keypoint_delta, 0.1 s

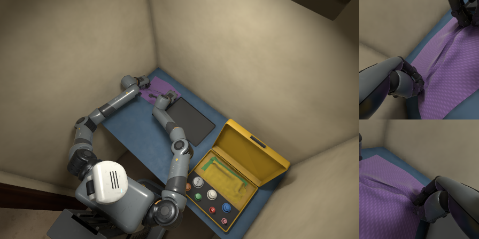R -74 1245 730, -10 99 13, 58 -5 81, 0, tips 17 41 122, 24 55 124, 6 58 123, -14 43 57. L -242 1244 830, -8 99 13, -69 4 -72, 0, tips 17 -49 121, 24 -56 123, 6 -43 122, -13 -40 60. Camera 1261, 0 91 42, 100 0 0

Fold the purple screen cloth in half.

R499499501500500499500500499t504529485i499483492m500489495r500499500 L501503501496500496502500503t504473484i499513495m500512492r500499497
